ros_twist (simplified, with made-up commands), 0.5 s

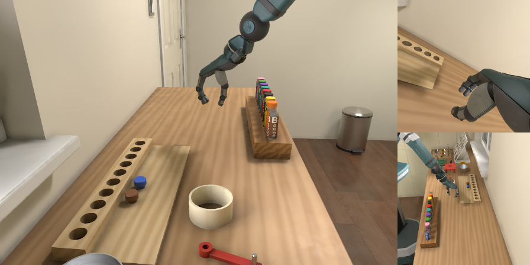R 645 -3 140, -1 0 -100, 100 -3 -1, 37, tips 16 21 124, 24 72 125, 7 73 125. Base. Camera 257 750 394, 46 -80 -39, -87 -50 -1

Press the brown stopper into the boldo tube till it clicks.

twist: {linear: {x: 0.023, y: 0.231, z: -0.029}, angular: {x: 0.01, y: -0.05, z: 0.38}}
gripper: {position: 0.037}
thumb: {thumb_x: 0.000, thumb_y: 0.000, thumb_z: 0.000}
index: {index_x: 0.000, index_y: 0.000, index_z: 0.000}
middle: {middle_x: 0.000, middle_y: 0.000, middle_z: 0.000}
cmd_vel: {linear: {x: 0.000, y: 0.000}, angular: {z: 0.000}}
